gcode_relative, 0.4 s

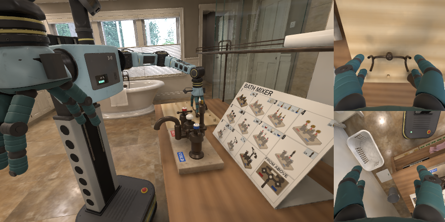R 344 -428 304, 0 0 -100, 0 100 0, 112, tips 19 -66 131, 19 66 131, -19 66 131, -19 -66 131. L 487 341 81, 0 0 -100, -40 91 0, 105, tips 18 60 131, 19 -61 131, -19 -60 131, -19 60 131. Base. Camera 586 -578 416, -30 89 -36, 95 29 -7

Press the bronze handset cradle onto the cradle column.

T2 G91 G1 X0.4 Y0.3 Z-4.7 A0.0 B0.0 C0.0 S104.8
